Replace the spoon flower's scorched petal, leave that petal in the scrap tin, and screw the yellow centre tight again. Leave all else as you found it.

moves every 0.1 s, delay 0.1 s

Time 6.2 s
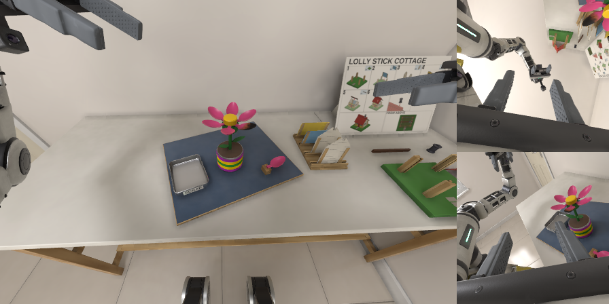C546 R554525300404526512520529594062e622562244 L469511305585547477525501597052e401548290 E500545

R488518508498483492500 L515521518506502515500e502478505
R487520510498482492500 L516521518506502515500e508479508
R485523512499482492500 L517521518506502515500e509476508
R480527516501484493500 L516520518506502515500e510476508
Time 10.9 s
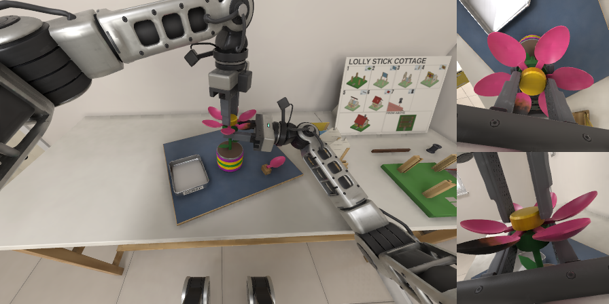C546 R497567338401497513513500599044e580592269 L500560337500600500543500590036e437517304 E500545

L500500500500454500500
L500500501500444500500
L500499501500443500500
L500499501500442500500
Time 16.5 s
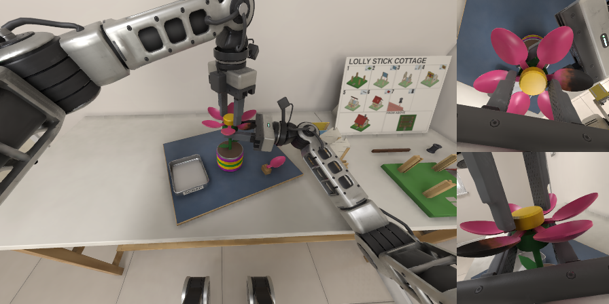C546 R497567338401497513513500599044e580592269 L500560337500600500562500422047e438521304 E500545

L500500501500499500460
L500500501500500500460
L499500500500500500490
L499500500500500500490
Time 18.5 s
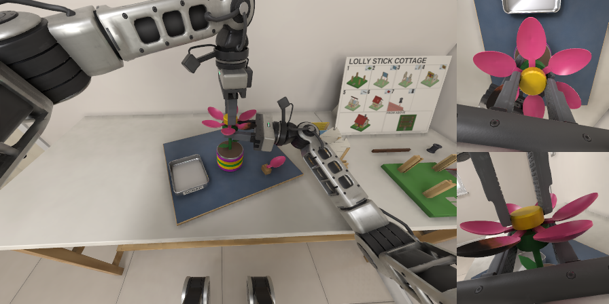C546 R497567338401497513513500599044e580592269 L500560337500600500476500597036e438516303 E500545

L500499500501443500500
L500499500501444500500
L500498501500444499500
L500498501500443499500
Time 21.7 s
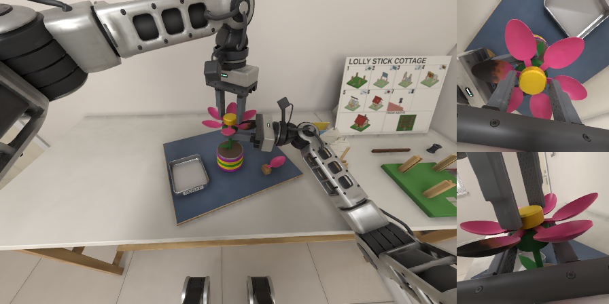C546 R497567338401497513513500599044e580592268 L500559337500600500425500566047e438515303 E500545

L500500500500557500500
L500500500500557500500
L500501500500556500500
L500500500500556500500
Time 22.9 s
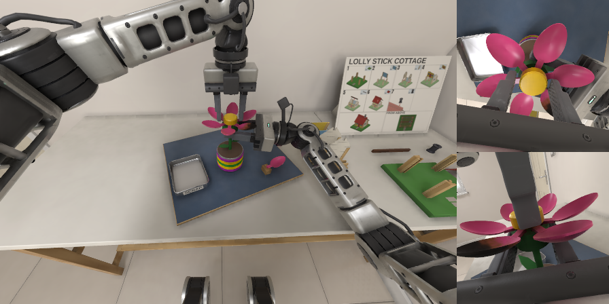C546 R497567338401497513513500599044e580592269 L500560337500600500600500493047e438520304 E500545

L500501500500557500500
L500501500500553500500
L500500500501534500500
hold
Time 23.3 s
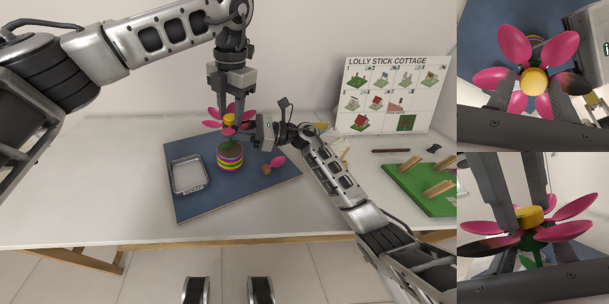C546 R497567338401497513513500599044e580592268 L500560337500600500566500425047e438521304 E500545

hold
hold
L500500500500500500460
L500500500500500500460
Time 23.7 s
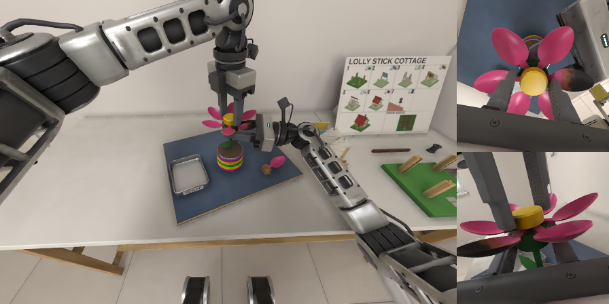C546 R497567338401497513513500599044e580592268 L500560337500600500562500422045e438521304 E500545

L500500501500500501464
hold
L500500500500487500500
L499500500500465500500
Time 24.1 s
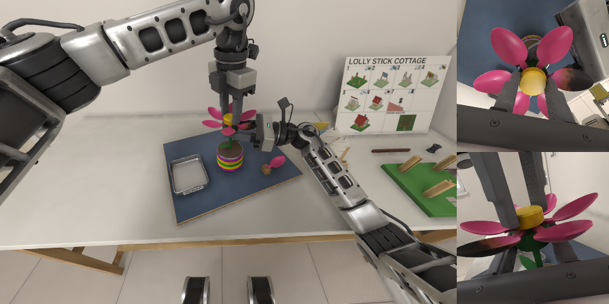C546 R497567338401497513513500599044e580592269 L500560337500600500563500423036e438521304 E500545

L500500500500449500500
L500499501500444500500e500494499
L500499501500444500500
L500499501500443500500
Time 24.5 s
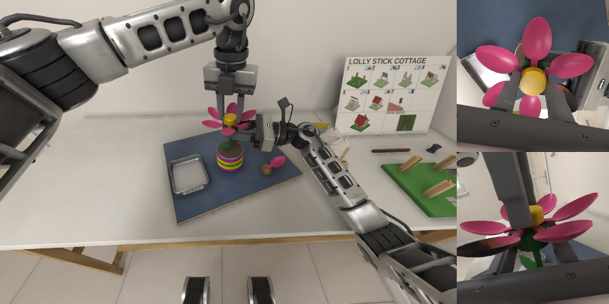C546 R497567338401497513513500599044e580592269 L500560337500600500599500484036e438520304 E500545

L499499500500443500500
L499499500500443500500
L500499500500444500500
L500499501500444500500
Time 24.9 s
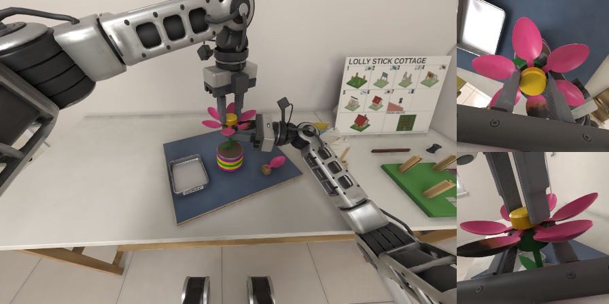C546 R497567338401497513513500599044e580592269 L500560337500600500578500562036e438518304 E500545

L500499501500443500500
L499499500500443499500
L500499500500443499500
L500499500500443500500
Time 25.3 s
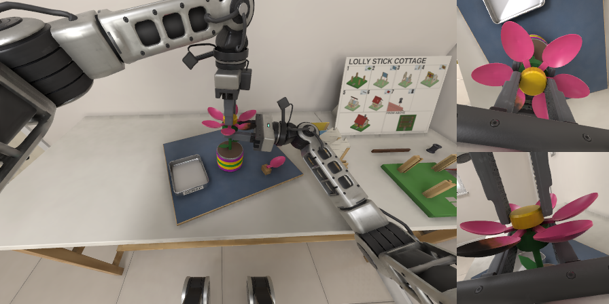C546 R497567338401497513513500599044e580592269 L500560337500600500507500600036e438517304 E500545

L500499500500443500500
L499499500500444500500
L499499501500444500500e500492498
L500499501500443500500
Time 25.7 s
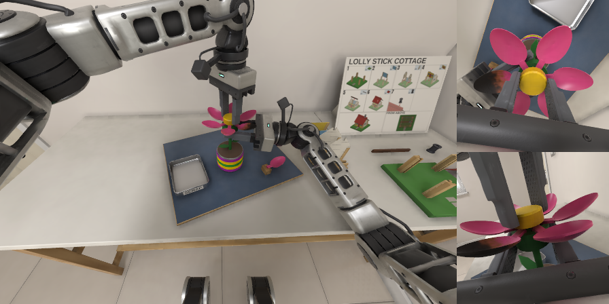C546 R497567338401497513513500599044e580592268 L500560337500600500431500573036e437516303 E500545

L500499500500443500500
L500498500500443500500
L500498500500443500500
L500498500500443500500
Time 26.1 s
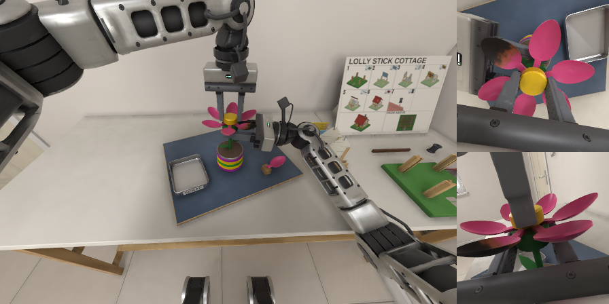C546 R497567338401497513513500599044e580592269 L500560337500600500400500498036e438513303 E500545

L500498500500443500500
L500498500500444500500
L500498500500444500500
L500498500500443500500
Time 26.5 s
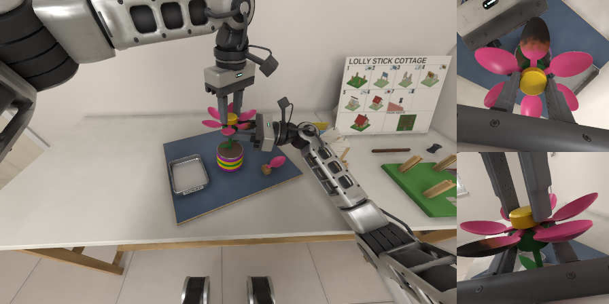C546 R497567338401497513513500599044e580592269 L500559337500600500434500425036e438511302 E500545

L500498500501443500500
L500498500501443500500
L500498500500456500500
L499498501500478500500
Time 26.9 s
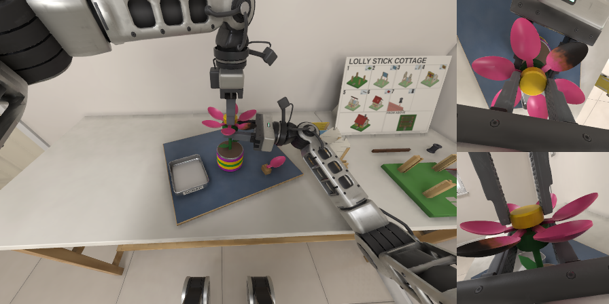C546 R497567338401497513513500599044e580592269 L500559337500600500501500400036e438508301 E500545

hold
hold
L500500500500500500500
hold
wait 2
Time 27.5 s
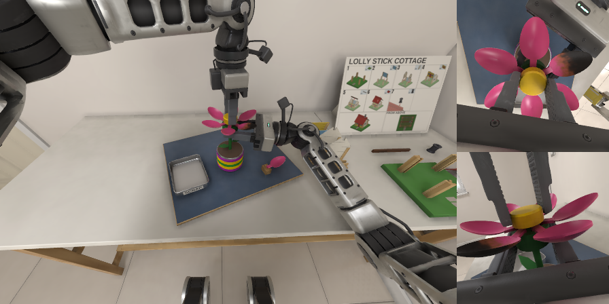C546 R497567338401497513513500599044e580592269 L500559337500600500520500402036e438507301 E500545

L500500500
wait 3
L500500500500504500511
L500499500501522500500
L500498500500542500500
L500499499500551500500
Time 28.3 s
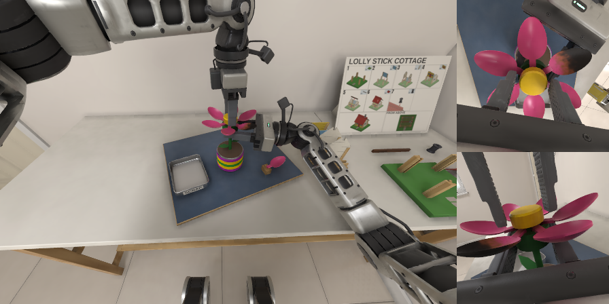C546 R497567338401497513513500599044e580592269 L500559337500600500508500400047e438508301 E500545

L500500500500553500500
L500500500500554500500
L500500500500554500500
L500500500500554500500
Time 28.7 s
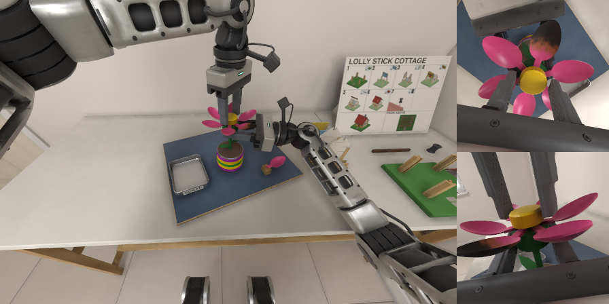C546 R497567338401497513513500599044e580592269 L500559337500600500436500423047e438510302 E500545

L500501500500554500500
L500501500500553500500
L500500500500553500500
L500500500501554500500
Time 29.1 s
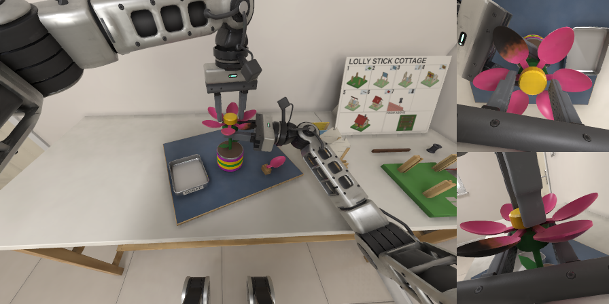C546 R497567338401497513513500599044e580592269 L500559337500600500400500491047e438513303 E500545

L500500500501554500500
L500500499500554500500
L500500500500553500500
L500500500500553500500
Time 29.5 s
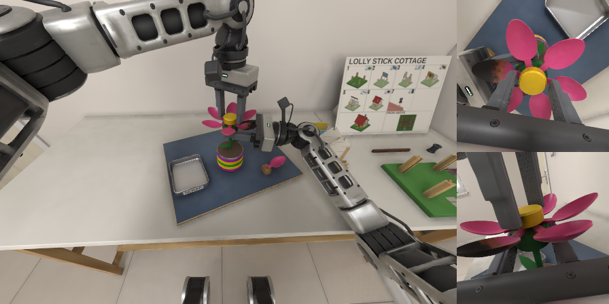C546 R497567338401497513513500599044e580592269 L500559337500600500423500564047e437515303 E500545

L500500500500554500500
L500501500500554500500
L500500500500554500500
L500500500500554500500
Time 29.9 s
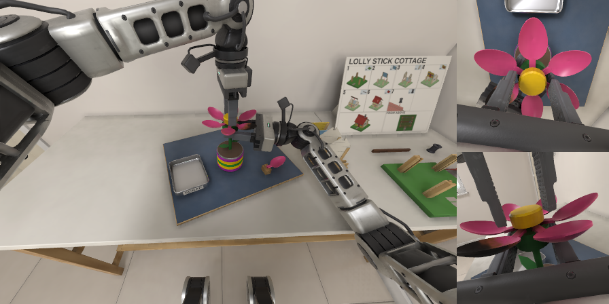C546 R497567338401497513513500599044e580592269 L500559337500600500491500600047e438517304 E500545

L500500500501553500500
L500501500501553500500
L500500500500550500500
L500500500500532501500
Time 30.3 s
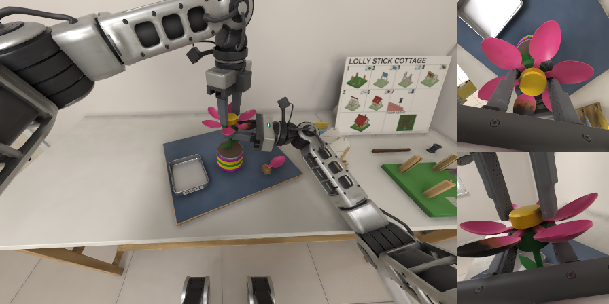C546 R497567338401497513513500599044e580592269 L500560337500600500564500577047e437518304 E500545

L500500500500512501500
L500500500500502500500
hold
L500500499500500500460
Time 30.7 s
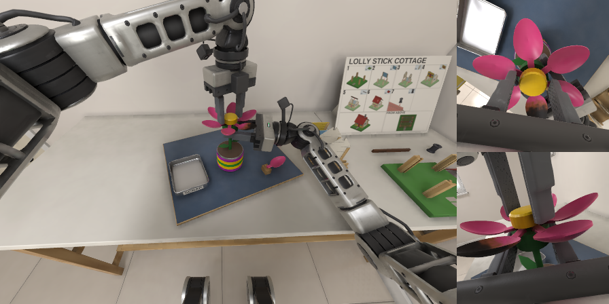C546 R497567338401497513513500599044e580592269 L500560337500600500583500555047e438519304 E500545

L500500499500500500460
L500500500500500500460
L500500500500500500490
L500500500500496500490
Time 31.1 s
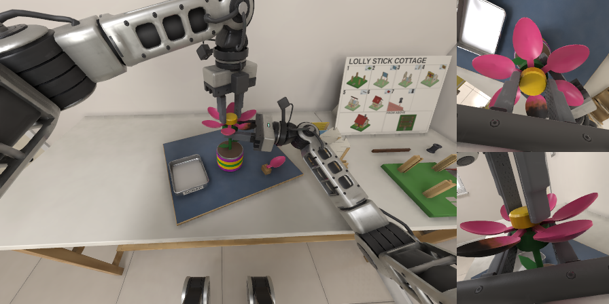C546 R497567338401497513513500599044e580592269 L500560337500600500583500555036e438519304 E500545

L500500500500478500490
L500500500500458500500
L500500500500449500500
L500500500500447500500
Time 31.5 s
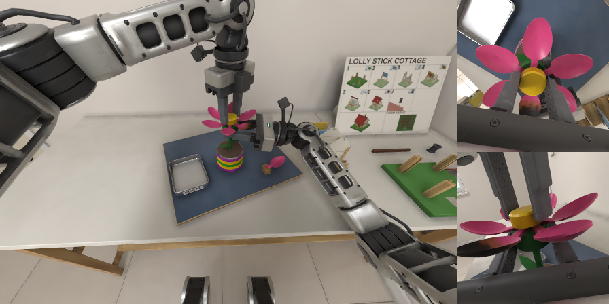C546 R497567338401497513513500599044e580592269 L500560337500600500563500578036e438518304 E500545

L500500500500447500500
L500500500500447500500e499492498
L500500500500447500500
L500500500500447500500
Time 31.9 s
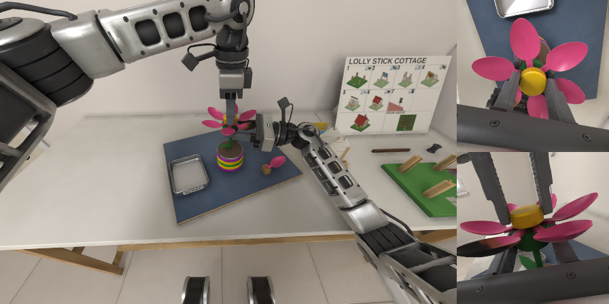C546 R497567338401497513513500599044e580592269 L500559337500600500490500600036e438516304 E500545

L500500500500447500500
L500500500500447500500
L500500500500447500500
L500500500500447500500
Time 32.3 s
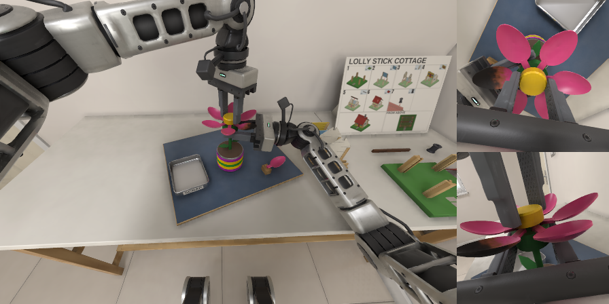C546 R497567338401497513513500599044e580592269 L500559337500600500423500564036e438514303 E500545

L500500500500446500500
L500500500500446500500
L500500500500447500500
L500500500500447500500
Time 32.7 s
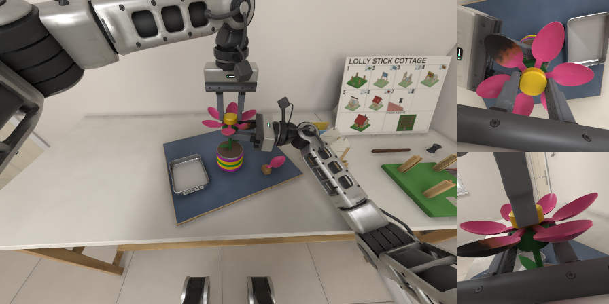C546 R497567338401497513513500599044e580592269 L500559337500600500400500491036e438513303 E500545

L499500500500447500500
L499500500501447500500
L499500500500447500500
L500500500500447500500
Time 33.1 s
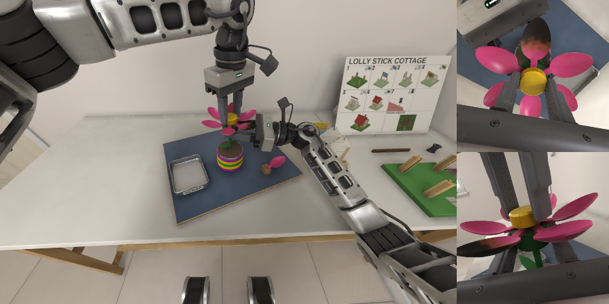C546 R497567338401497513513500599044e580592269 L500559337500600500435500424036e438511302 E500545

L500500500500447500500
L500499500500450500500
L500497500500468500500
L500495500
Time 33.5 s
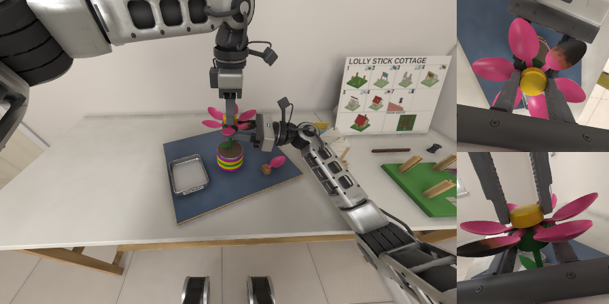C546 R497567338401497513513500599044e580592269 L500559337500600500506500400036e438508301 E500545

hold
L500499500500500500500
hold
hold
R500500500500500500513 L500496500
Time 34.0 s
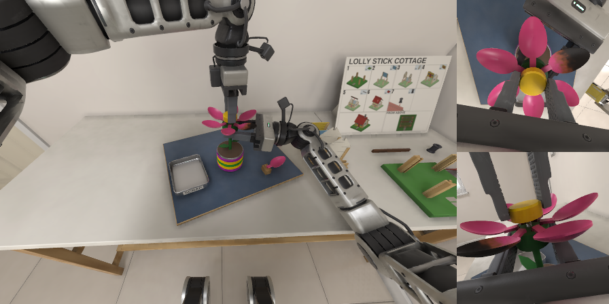C546 R497567338401497513513500599044e580592269 L500558337500600500517500401036e438507301 E500545

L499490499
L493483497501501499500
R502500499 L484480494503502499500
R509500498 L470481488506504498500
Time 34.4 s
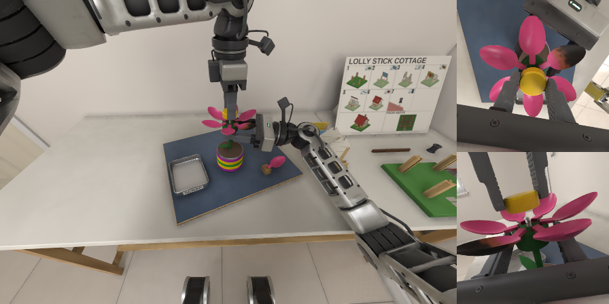C546 R497567338401497513513500599057e580592268 L499554337500600500516500401037e437506300 E500545

R519500497 L459486483507505497500
R533500496 L453489481508506497500
R543500494499501498500 L453489481508506497500
R541499494497503493500 L453489481508506497500
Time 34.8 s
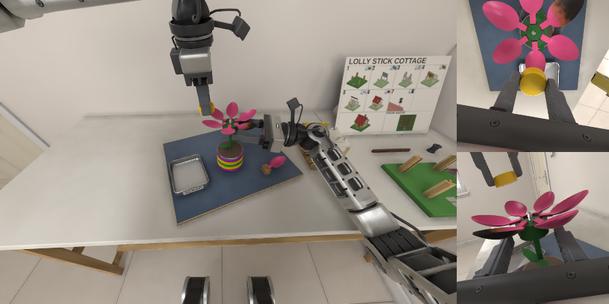C546 R505567337401497513513500599057e585591266 L483548330505599511509510401036e416502294 E500545

R532496493494505487500 L453490480508506498500
R523492493493507484500 L452490480508506498500
R519488491493508483500 L453489481507506498500
R513484490493508484500 L453488481507506497500
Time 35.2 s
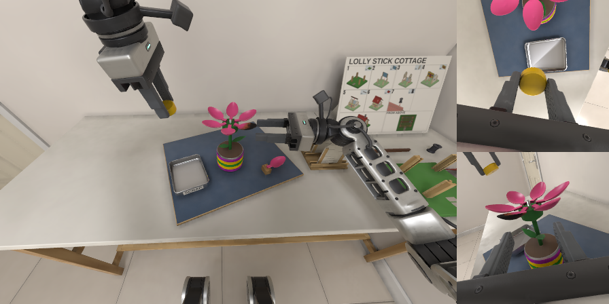C546 R520565334403514520521504598057e600584261 L463543322510597523501523403036e394505280 E500545

R509481490494507484500 L453489481508506497500
R504481490493507484500 L453488481508505497500
R501481491493507483500 L456488482507505498500
R497481492493507484500 L466491486506504499500
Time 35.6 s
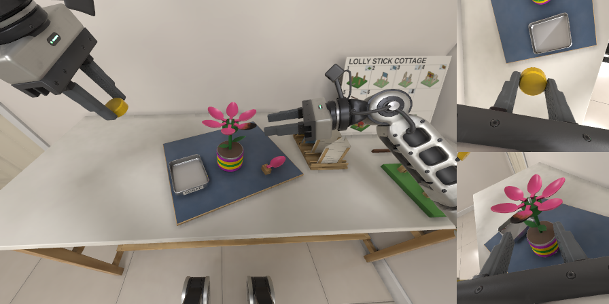C546 R524558329412539528533507594057e610570263 L443538314517593533494534406036e377514260 E500545

R494482493493508484500 L478495491504503499500
R490485496493508484500 L490497496
R486488499493508483500 L497499499
R483494502493508484500
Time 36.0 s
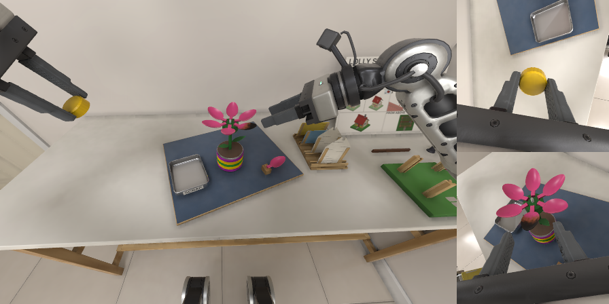C546 R521550326428561532545507589057e609558275 L433535310520590538491540409036e372520249 E500545

R482499504493507484500
R482503506493507484500
R484504507493507485500
R488502505495506488500
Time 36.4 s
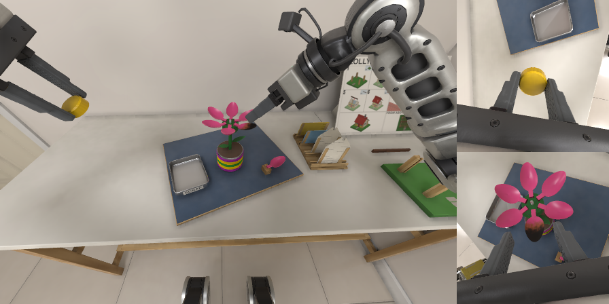C546 R514549328449580531556503583057e597548291 L433535310520590538491540409036e372520249 E500545

R493498502497504492500
R497497500499502496500
hold
R500500500
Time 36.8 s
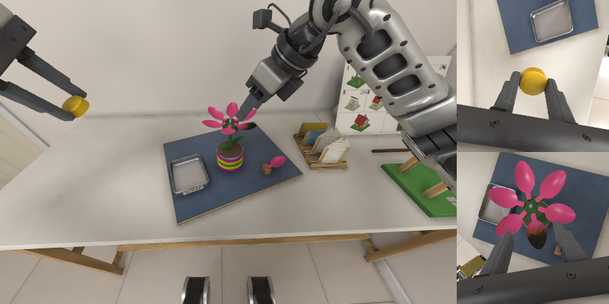C546 R510549329462587530561500579057e589542297 L433535310520590538491540409036e372520249 E500545

hold
R500502500500499500482
R500508501
R501516501
R501523501
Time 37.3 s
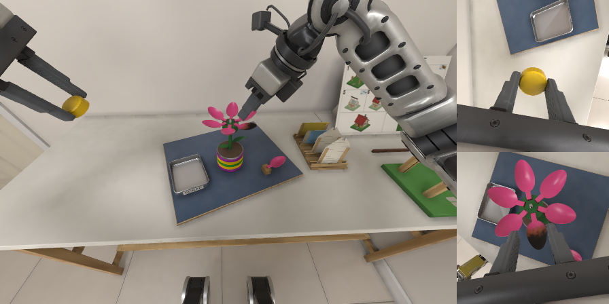C546 R510551330462587530561500579039e589543296 L433535310520590538491540409036e372520249 E500545

R501525500500499500500
R501520500
R500512500
hold
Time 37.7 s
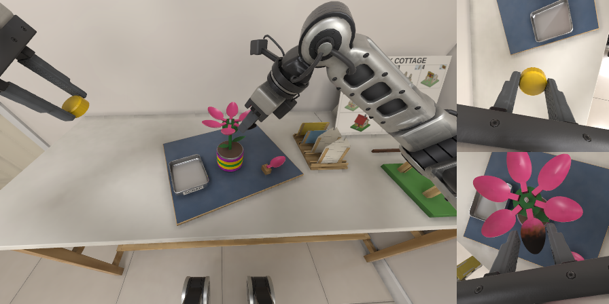C546 R511560330461587529560500580039e591548294 L433535310520590538491540409036e372520249 E500545

R500501500
hold
hold
R500500500500500500497
hold
